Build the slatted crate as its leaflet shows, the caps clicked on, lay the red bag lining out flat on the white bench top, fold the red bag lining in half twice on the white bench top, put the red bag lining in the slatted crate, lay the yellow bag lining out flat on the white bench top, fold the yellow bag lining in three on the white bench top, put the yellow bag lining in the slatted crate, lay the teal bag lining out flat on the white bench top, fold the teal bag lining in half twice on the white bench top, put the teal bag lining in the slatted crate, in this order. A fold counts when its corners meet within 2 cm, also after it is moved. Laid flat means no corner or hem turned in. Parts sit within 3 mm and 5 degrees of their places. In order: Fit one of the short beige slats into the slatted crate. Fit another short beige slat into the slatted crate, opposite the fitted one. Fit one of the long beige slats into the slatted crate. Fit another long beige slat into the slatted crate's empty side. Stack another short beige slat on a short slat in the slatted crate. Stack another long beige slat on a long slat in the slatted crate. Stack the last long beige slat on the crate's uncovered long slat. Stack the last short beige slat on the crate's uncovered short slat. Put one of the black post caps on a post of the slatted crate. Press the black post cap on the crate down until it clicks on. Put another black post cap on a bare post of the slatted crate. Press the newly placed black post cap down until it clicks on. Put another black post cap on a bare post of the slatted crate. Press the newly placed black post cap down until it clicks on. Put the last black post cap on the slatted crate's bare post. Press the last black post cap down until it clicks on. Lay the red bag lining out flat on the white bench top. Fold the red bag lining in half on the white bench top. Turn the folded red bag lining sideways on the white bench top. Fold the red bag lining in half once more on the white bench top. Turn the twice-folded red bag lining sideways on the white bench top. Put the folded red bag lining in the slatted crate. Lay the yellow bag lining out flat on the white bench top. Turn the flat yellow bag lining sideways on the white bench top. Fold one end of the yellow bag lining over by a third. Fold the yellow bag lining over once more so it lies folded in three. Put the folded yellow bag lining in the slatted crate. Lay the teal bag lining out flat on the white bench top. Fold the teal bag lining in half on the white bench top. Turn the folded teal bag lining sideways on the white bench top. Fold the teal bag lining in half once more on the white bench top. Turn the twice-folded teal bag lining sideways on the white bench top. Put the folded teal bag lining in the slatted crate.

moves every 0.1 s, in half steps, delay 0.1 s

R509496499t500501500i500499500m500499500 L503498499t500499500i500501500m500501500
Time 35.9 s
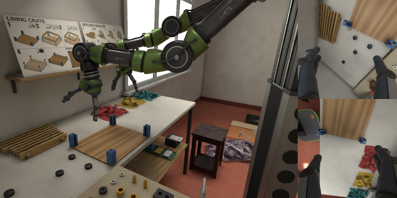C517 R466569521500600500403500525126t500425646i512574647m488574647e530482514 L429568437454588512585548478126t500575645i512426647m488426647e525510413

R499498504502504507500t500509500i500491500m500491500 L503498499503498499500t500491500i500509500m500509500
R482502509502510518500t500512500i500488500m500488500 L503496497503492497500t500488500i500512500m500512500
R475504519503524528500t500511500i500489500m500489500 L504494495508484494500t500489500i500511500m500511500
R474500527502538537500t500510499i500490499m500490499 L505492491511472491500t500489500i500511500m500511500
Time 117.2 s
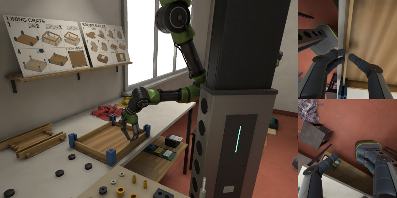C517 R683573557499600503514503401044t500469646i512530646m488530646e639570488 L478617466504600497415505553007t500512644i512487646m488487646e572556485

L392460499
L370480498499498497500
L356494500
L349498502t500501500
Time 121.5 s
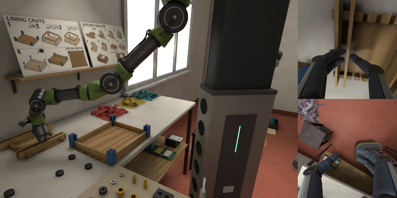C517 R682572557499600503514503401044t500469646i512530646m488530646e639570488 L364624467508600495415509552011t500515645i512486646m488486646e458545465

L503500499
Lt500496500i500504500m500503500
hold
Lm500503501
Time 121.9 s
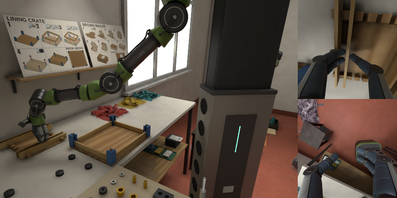C517 R682572557499600503514503401044t500469646i512530646m488530646e639570488 L364624468508600495415509552008t500514645i512488646m488488646e458545465

Lt500501500m500504500
Lt500501500i500499500m500504500
Lt500494498i500504499m500503499
Lt500482492i500512495m500510495
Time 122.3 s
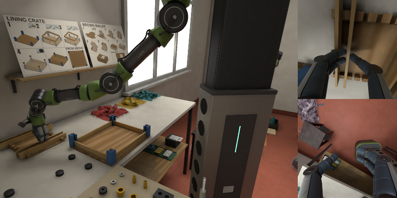C517 R682572557499600503514503401044t500469646i512530646m488530646e639570488 L364624468508600495415509552006t500513645i512490646m488491647e458545465

Lt500472484i500520490m500518490
Lt500472483i500522488m500521488
Lt500474484i500523488m500522488
Lt500475485
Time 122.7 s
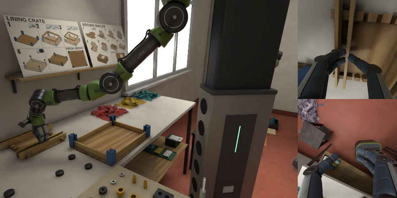C517 R682572557499600503514503401044t500469646i512530646m488530646e639570488 L364624468508600495415509552001t500509644i512491646m488491646e458545465

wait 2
L503490499
L503480499
L503460499
L504440499
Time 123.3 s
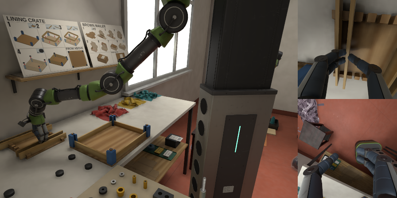C517 R682572557499600503514503401044t500469646i512530646m488530646e639570488 L364623468508600495415509552001t500509644i512491646m488491646e459545465

L509418503500504500500
L521406507500508500500
L543412517502518501500
L567426527502528501500
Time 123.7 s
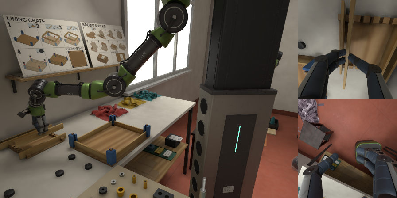C517 R682572557499600503514503401044t500469646i512530646m488530646e639570488 L367608469507600495417508556001t500509644i512491646m488491646e464550466

L597454539503540499500
L617474548502548501500
L631490555502554501500
L636496559502556501500
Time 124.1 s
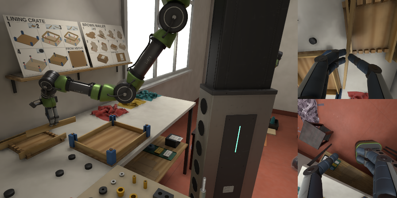C517 R682572557499600503514503401044t500469646i512530646m488530646e639570488 L381602475505600495430507571001t500509644i512491646m488491646e473557467

L640498560503558499500
L640498560503558499500
L640500560503558499500
L640500560503558499500t500476486
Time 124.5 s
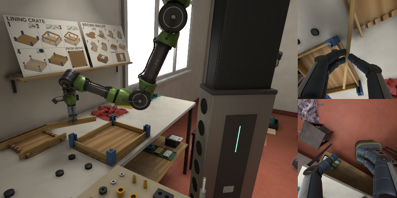C517 R682573557499600503514503401044t500469646i512530646m488530646e639570488 L403602485503600494456506590001t500509644i512491646m488491646e491565469

L640500560500560500500
L641500558500560500500
L639500558500558500500
L638500560501558498500
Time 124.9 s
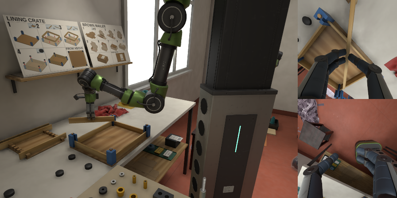C517 R682573557499600503514503401044t500469646i512530646m488530646e639570488 L428602496499600493492507599001t500509644i512491646m488491646e512570470

L638500560499558497500
L638500560499558497500
L636502559498558499500
L632502558498556499500
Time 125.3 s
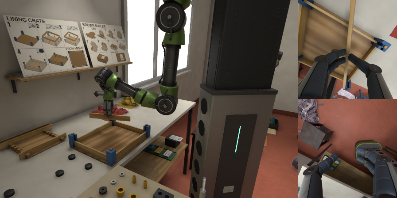C517 R682573557499600503514503401044t500469646i512530646m488530646e639570488 L448602505498600493520508598001t500509644i512491646m488491646e523571469

L620506551499552497500
L602508543499544497500
L574510530501532498500
R499498497 L549510519501520498500
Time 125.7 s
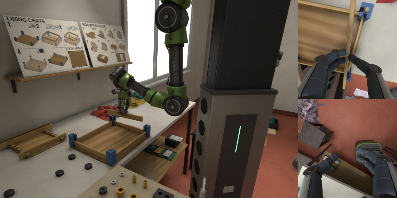C517 R683573557499600503514503401044t500469646i512530646m488530646e639570488 L468603514495600492549509587001t500509644i512491646m488491646e535570462

L527506509
L511504504t500476487i500524487m500522488
hold
hold
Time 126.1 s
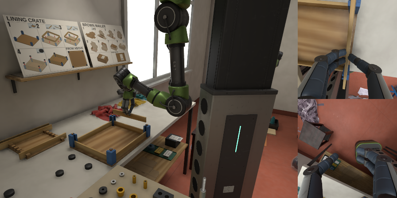C517 R682573557499600503514503401044t500469646i512530646m488530646e639570488 L472604515496600493552509585001t500509644i512491646m488491646e536570461

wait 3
L499500497
L497500497
L497500497500502500500
hold
hold
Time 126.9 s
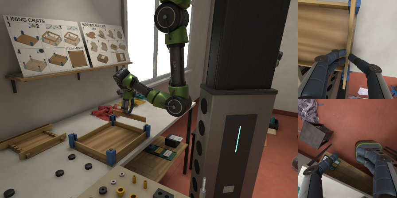C517 R682573557499600503514503401044t500469646i512530646m488530646e639570488 L471604515496600493553508585001t500509644i512491646m488491646e536570461

hold
L500502500499500502500
L502506501497500503500
L503512499496500505500
L503514499494498504500
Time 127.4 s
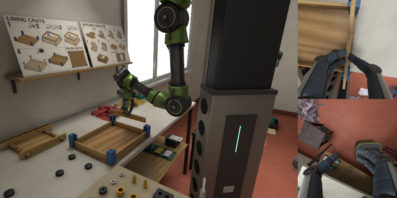C517 R682573557499600503514503401044t500469646i512530646m488530646e639570488 L471604515495600492553509584001t500509644i512491646m488491646e536570461

L503518499496498505500
L501520498496500505500
L501522498497500503500
L501520498
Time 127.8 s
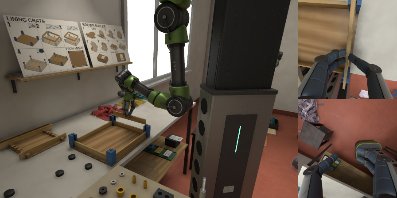C517 R682573557499600503514503401044t500469646i512530646m488530646e639570488 L472607515492599489552513584001t500509644i512491646m488491646e537570460

L500516500
L500510500
L501506498
hold
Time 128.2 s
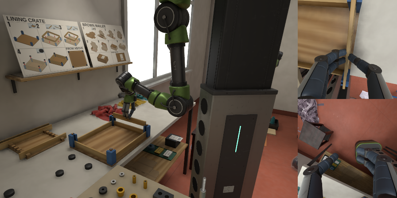C517 R682573557499600503514503401044t500469646i512530646m488530646e639570488 L472610515492599488552514584001t500509644i512491646m488491646e537569459

hold
hold
L499504497
L499510497
L499518497
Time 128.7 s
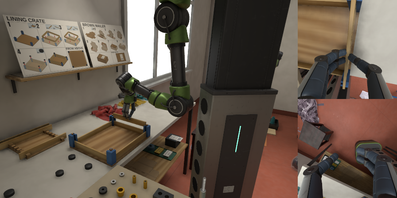C517 R682573557499600503514503401044t500469646i512530646m488530646e639570488 L472611515492599488552514584001t500509644i512491646m488491646e537569459

L501522498
L501524498503500499500
L501522498
L499516497t500477488m500523488
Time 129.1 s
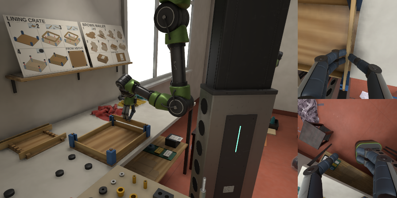C517 R682573557499600503514503401044t500469646i512530646m488530646e639570488 L472614515492599489552514584001t500509644i512491646m488491646e538569459

Lt500482491i500519490m500518491
L499504497t500494497i500507497m500506497
Lt500501500i500499500m500499500
Lt500502500i500498500m500498500
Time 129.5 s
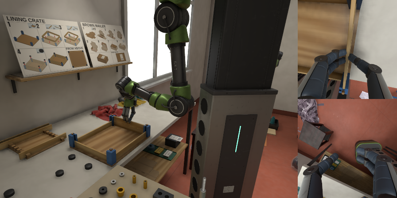C517 R682573557499600503514503401044t500469646i512530646m488530646e639570488 L472616515492599489552513584002t500510644i512491646m488491646e538569459

Li500498500m500498500
hold
hold
L501498498
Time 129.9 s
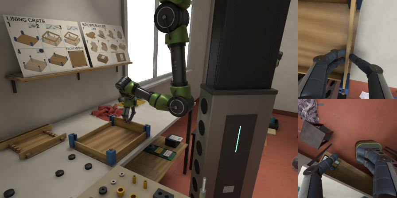C517 R682573557499600503514503401044t500469646i512530646m488530646e639570488 L472616515492599489552513584007t500512644i512488646m488488646e538569459

L499494497
R502494501500502500500 L497482497500498500500
R506488506503506499500 L489470496502496501500
R513478513504510499500 L472456490503488503500
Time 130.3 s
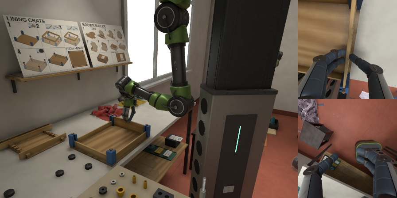C517 R683572557499600503513503401044t500469646i512530646m488530646e639570489 L471614515492599489551513585007t500513644i512488646m488488646e538569459

R517470518506514500500 L450446485505480504500
R518466521508516501500 L426440477505470504500t500501500i500499500m500499500
R518466521508516501500 L402440471509460505500i500498500
R513474517506512500500 L383442465511452506500t500502501m500498500
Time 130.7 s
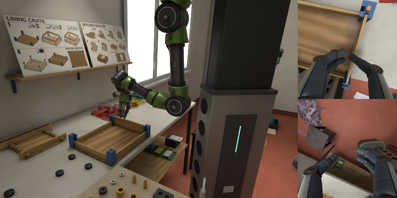C517 R686567561500600507505507400044t500469646i512530646m488530646e643570492 L461605512492599491538511592008t500513644i512488646m488488646e533570464

R508482509 L372446461512448508500t500502501
R503490503 L366448459512446508500
R500494500500502500500 L366450459513444506500
R501496498 L364450458513444506500
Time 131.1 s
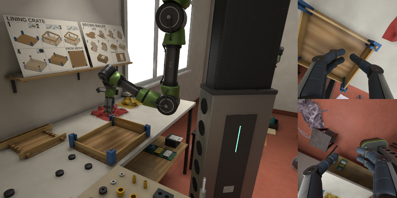C517 R687565563500600509502509400044t500469646i512530646m488530646e644569494 L439596506490599496509505599011t500515645i512486646m488486646e521571469

L366450459513444506500
L364450458513444506500
L366450459513444505500
L367450457514444503500
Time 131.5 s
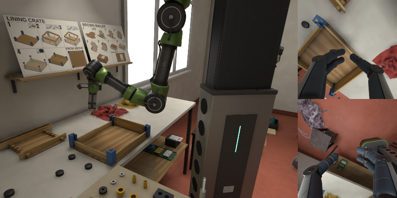C517 R687565563500600508501508400044t500469646i512530646m488530646e644569494 L417588500488599500477498597011t500515645i512486646m488486646e505569471

R501500498 L367448457514444503500
L367448457516444503500
L366448459516444503500
L368450459514446503500
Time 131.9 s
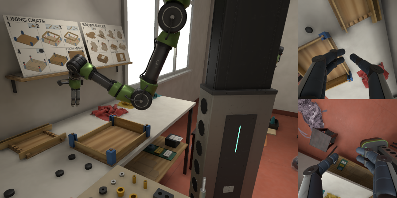C517 R687565563500600508501508400044t500469646i512530646m488530646e644569494 L398581494488599504451491587011t500515645i512486646m488486646e493566471

L372452461514448503500
L385456465512452502500
L405462470512460502500
L430470476508470501500
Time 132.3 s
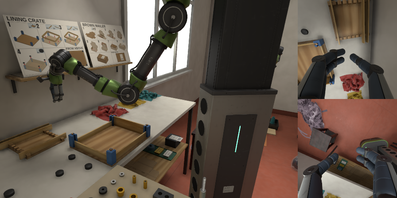C517 R686565563500600508501508400044t500469646i512530646m488530646e644569494 L375573488486599508426484566011t500515645i512486646m488486646e474557470

L453480484506480502500
L474488489
L491494495
hold
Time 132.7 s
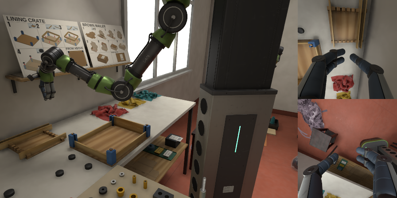C517 R686565563500600508501508400044t500469646i512530646m488530646e644569494 L369571486485598509421482559011t500515645i512486646m488486646e470555469

hold
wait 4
L505496497
L505496497500498500500
hold
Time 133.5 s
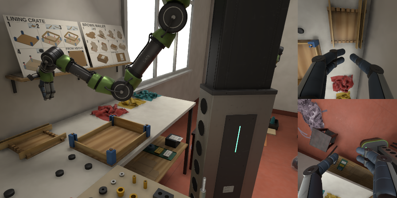C517 R686565563500600508501508400044t500469646i512530646m488530646e644569494 L369571486484598509421482559011t500515645i512486646m488486646e470555469

hold
hold
hold
R503506497e498508499 L501506498e500506500
R503518497e498520499 L501516498e500518500
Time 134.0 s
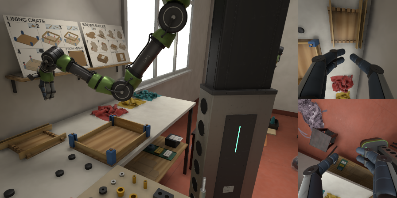C517 R686565563500600508501508400044t500469646i512530646m488530646e644570494 L369571486484598509420482558011t500515645i512486646m488486646e470555469

R503534497e500536500 L503532499e500534500
R501550498e497548497 L503548499e500548500
R501564498e494554494 L503562499e504556499
R501566498e494556494 L503564499e504556499
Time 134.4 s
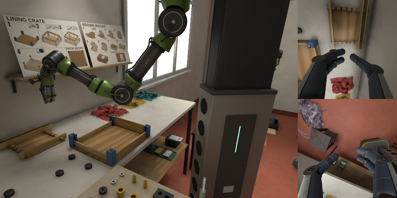C517 R687571562500600508501508400044t500469646i512530646m488530646e644574494 L369577486484598509420482558011t500515645i512486646m488486646e471559469

R503562499e496556494 L501560496e503556499
R503556499e499554497 L501554496e500554500
R503552499e500554500 L503550497e498554499
R503552499e500554500 L503548499e498554499
